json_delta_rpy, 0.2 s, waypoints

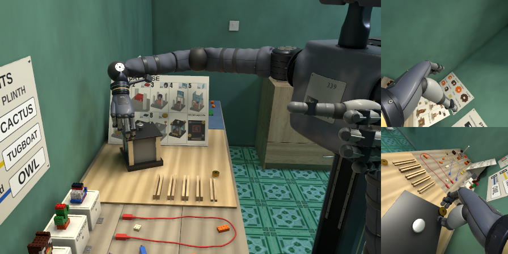R 589 -362 153, 0 0 -100, 12 99 0, 29, tips 15 25 124, 23 69 125, 7 69 125, -10 40 66, -21 39 59. L 517 363 481, 95 -28 14, -25 -95 -22, 96, tips 15 12 123, 21 -106 124, 4 -106 125, -13 -107 122, -28 -104 102. Base. Camera 792 610 608, -37 -84 -40, -92 40 3

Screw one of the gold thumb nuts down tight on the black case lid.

{"right": {"position": {"x": -0.8, "y": 0.2, "z": 0.0}, "rotation": {"roll": -0.5, "pitch": -0.1, "yaw": 5.7}, "grip": 0.24, "thumb": {"thumb_x": -0.1, "thumb_y": 3.3, "thumb_z": 0.0}, "index": {"index_x": 0.0, "index_y": -3.3, "index_z": 0.0}, "middle": {"middle_x": 0.0, "middle_y": -3.3, "middle_z": 0.0}, "ring": {"ring_x": 0.0, "ring_y": 0.1, "ring_z": -0.1}, "little": {"little_x": 0.8, "little_y": 0.6, "little_z": 0.2}}, "left": {"position": {"x": -0.3, "y": 0.2, "z": 0.2}, "rotation": {"roll": 0.0, "pitch": -0.1, "yaw": 0.0}}}
